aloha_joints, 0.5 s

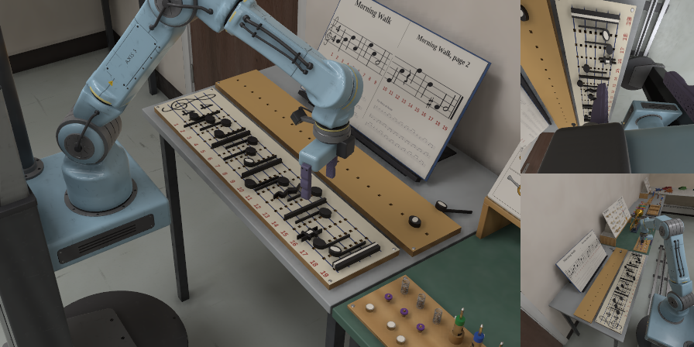R joints 43 30 -15 88 -13 74 -10, 384 -430 196, 0 -1 -100, -94 -33 0, 72. Torso joints 434. Base. Camera -312 -1283 1038, 42 67 -61, 84 -54 -1
[0.748, 0.524, -0.262, 1.541, -0.218, 1.285, -0.168, 1.00, 0.434, 0.000, 0.000, 0.000]

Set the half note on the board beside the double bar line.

done
